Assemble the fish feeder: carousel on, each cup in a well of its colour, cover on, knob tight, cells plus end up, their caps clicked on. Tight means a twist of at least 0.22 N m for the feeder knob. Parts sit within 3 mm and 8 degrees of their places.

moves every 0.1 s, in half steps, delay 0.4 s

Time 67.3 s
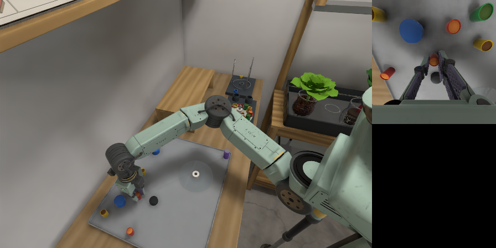C545 R444681334500600500535500594020e521617381

R525396524
R543392540
R564414562e568466536
R580440578
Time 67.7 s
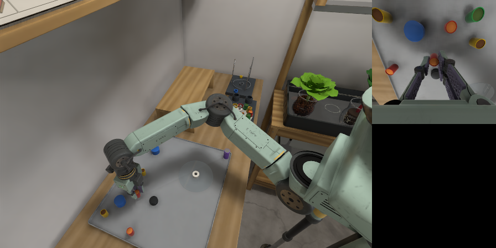C545 R444672334500600500535500594020e523612380

R590470592
R597488597
R597500595
R597502595
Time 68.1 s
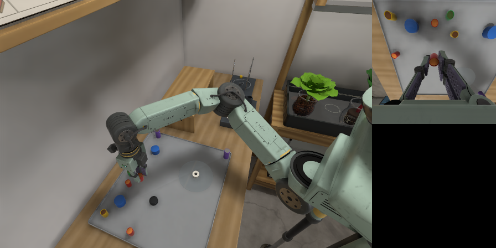C545 R454652344499600500535500594020e536604387

R597502595
R597502595
R599502597
R599502597
